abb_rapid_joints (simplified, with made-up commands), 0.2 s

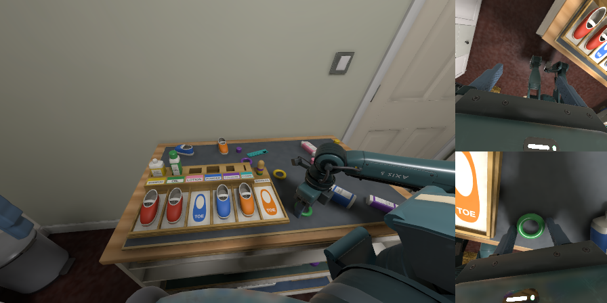R joints 98 101 -112 134 -101 81 24, 269 -388 22, 1 0 -100, 18 -98 1, 62. L joints 119 61 -88 123 118 -105 66, 329 237 252, 0 0 -100, 0 -100 0, 110. Torso joints 327. Base. Camera 109 -37 461, 73 -35 -58, -43 -90 0
T_ROB_R: MoveAbsJ [98.3,100.9,-111.8,133.9,-101.1,81.1,23.9], v10, fine, tool0;
T_ROB_R: g_MoveTo 61.8;
T_ROB_L: MoveAbsJ [119.4,61.4,-88.2,123.1,117.5,-104.8,65.5], v10, fine, tool0;
T_ROB_L: g_MoveTo 110.0;
Set_torso [327.4];
Set_base [0.0,0.0,0.0];

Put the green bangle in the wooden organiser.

T_ROB_R: g_MoveTo 55.4;
Set_base [-0.1,0.0,0.0];
